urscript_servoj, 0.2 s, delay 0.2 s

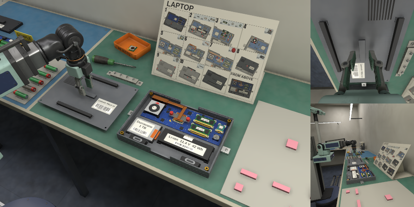R joints 25 94 19 19 0 -94 66, 499 -210 53, 0 0 -100, 100 -1 0, 34. Torso joints 577. Base. Camera -59 -847 820, 58 35 -74, 46 -88 -6
servoj([0.4368, 1.6477, 0.019, 0.019, 0.0006, -1.6487, 1.1483])
rq_move(166)
set_torso([0.577])
set_base([0.000, 0.000, 0.0000])

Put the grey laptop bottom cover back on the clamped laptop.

servoj([0.4382, 1.6052, 0.019, 0.019, 0.0014, -1.6100, 1.1467])
rq_move(175)
set_base([0.000, 0.000, -0.0001])
